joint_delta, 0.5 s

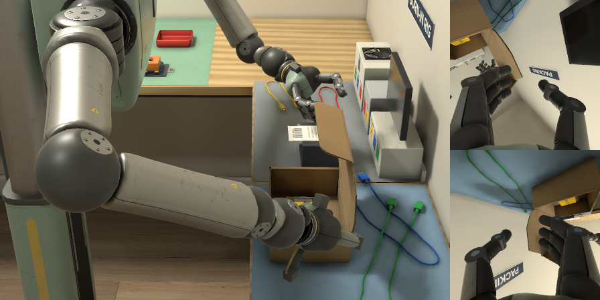R joints 88 85 -123 119 -9 10 -28, 487 -253 161, 48 67 -56, -81 58 1, 47, tips 0 -33 145, 23 32 146, 0 32 146, -23 32 146. L joints 59 73 -111 106 32 31 -54, 510 204 194, 51 -86 -4, 77 43 47, 47, tips 0 33 145, 23 -32 146, 0 -32 146, -23 -32 146. Torso joints 794. Base. Camera 336 -1308 943, -4 86 -50, 100 4 -2

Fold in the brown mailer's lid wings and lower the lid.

R386402500362797577559501t500500500i500500500m500500500r500500500 L522502544525379318773501t500500500i500500500m500500500r500500500 B500500500
